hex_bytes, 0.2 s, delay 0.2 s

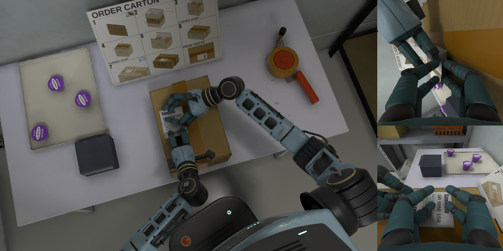R -59 1098 330, -84 50 -22, -25 0 97, 20, tips 18 -18 131, 19 18 131, -19 18 131, -19 -18 131. L -37 1096 262, -22 50 84, 13 87 -48, 6, tips 19 13 131, 19 -9 131, -19 -9 131, -19 12 132. Base. Camera 1250, 0 97 26, 100 0 0

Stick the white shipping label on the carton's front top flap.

800800800800800800D0E800800800800800800800800800800800800800800800800800800AB480082B7FD80080080080080080080081D7F1800800800
